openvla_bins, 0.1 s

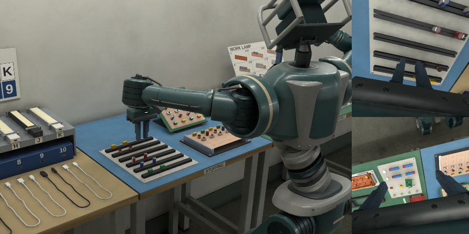R 453 -209 1726, -3 93 37, -77 21 -60, 110. L -130 75 1631, -3 93 36, -77 21 -61, 23. Base. Camera 732, 3 -93 -37

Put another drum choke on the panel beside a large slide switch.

128 128 128 128 128 128 255 119 131 127 128 128 128 52 128 128 128
